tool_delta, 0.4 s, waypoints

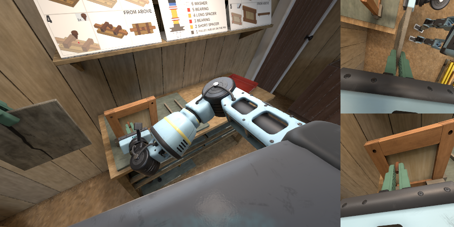R -176 424 345, -48 22 85, 87 0 49, 9. L -331 187 177, 21 97 12, 49 0 -87, 8. Base. Head -20 45. Camera 659, 0 71 71, 100 0 0

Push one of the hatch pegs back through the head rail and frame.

R521448509500526500491 L500500499500500500492 B500500500 E501500
